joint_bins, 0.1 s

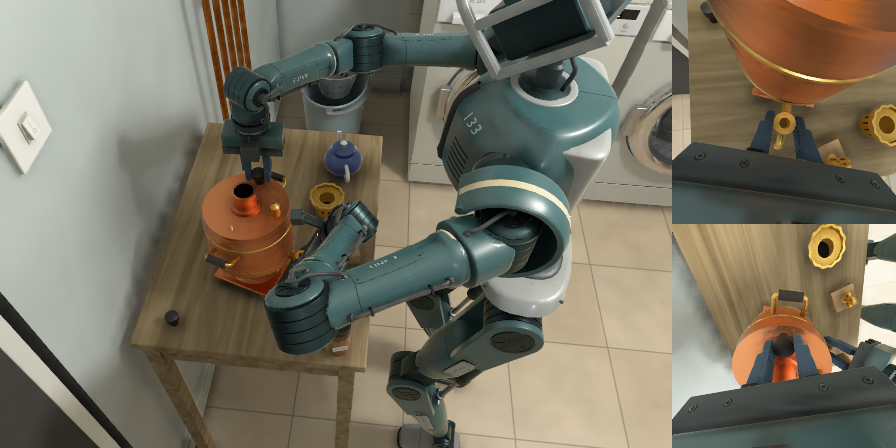R joints 82 -2 -72 65 -105 103 143, 501 57 245, 0 0 -100, -98 -20 0, 27. L joints 89 42 -124 133 29 -69 -78, 389 137 109, 54 -8 -84, -15 -99 0, 27. Torso joints 442. Base. Camera 160 772 1074, 15 -60 -79, -96 -26 2

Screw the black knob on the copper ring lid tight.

128 128 128 128 128 128 134 53 128 128 128 128 128 128 128 54 128 128 128 128
